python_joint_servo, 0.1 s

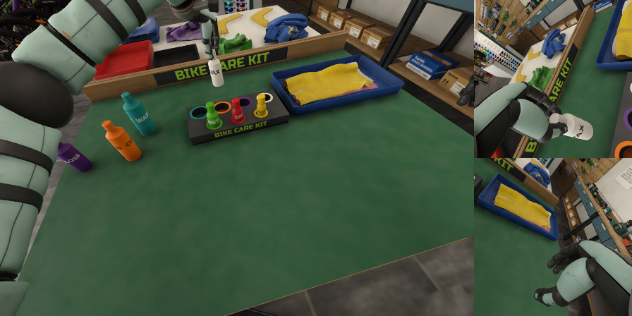R joints 134 92 -88 120 -124 93 -142, 556 -256 161, 0 0 -100, 99 -12 -1, 36, tips 13 15 105, 18 64 106, 3 64 105. L joints 111 54 -59 63 98 -92 57, 757 211 149, 0 0 -100, -100 6 0, 11, tips 13 -27 104, 17 -51 105, 4 -50 105. Torso joints 80. Base. Camera 274 20 357, 58 20 -79, 21 -97 -9
right.servo_j([2.337, 1.600, -1.544, 2.089, -2.160, 1.616, -2.480])
right.gripper.move(0.036)
right.move_thumb(0.013, 0.015, 0.105)
right.move_index(0.018, 0.064, 0.106)
right.move_middle(0.003, 0.064, 0.105)
left.servo_j([1.935, 0.950, -1.025, 1.098, 1.717, -1.608, 1.000])
left.gripper.move(0.011)
left.move_thumb(0.013, -0.027, 0.104)
left.move_index(0.017, -0.051, 0.105)
left.move_middle(0.004, -0.050, 0.105)
torso.move(0.080)
base.move(0.000, 0.000, 0.000)

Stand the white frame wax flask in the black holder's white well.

right.servo_j([2.340, 1.602, -1.543, 2.089, -2.159, 1.617, -2.481])
right.gripper.move(0.037)
right.move_index(0.018, 0.063, 0.106)
right.move_middle(0.003, 0.063, 0.105)
left.servo_j([1.962, 0.890, -1.039, 1.097, 1.720, -1.608, 1.012])
left.gripper.move(0.000)
left.move_thumb(0.014, -0.041, 0.100)
left.move_index(0.017, -0.044, 0.102)
left.move_middle(0.004, -0.044, 0.103)
